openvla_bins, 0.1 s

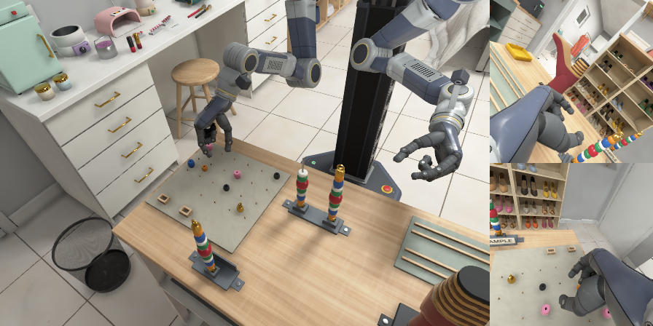R -72 -34 816, 20 89 42, -94 29 -16, 21, tips 15 21 124, 16 70 125, 6 44 74, -10 40 66, -21 39 60. L 330 7 624, -91 41 -4, -32 -65 68, 21, tips 16 -21 125, 15 -72 125, 7 -44 74, -10 -40 66, -22 -39 60. Base. Camera 652, -9 -70 -71

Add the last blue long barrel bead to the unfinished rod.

115 126 136 127 132 131 45 128 130 128 128 128 128 128 128 128 128 128 128 128 128 128 128 128 128 128 128 128 57 128 128 128 128 128 128 128 128 128 128 128 128 128 128 128 128 128 128
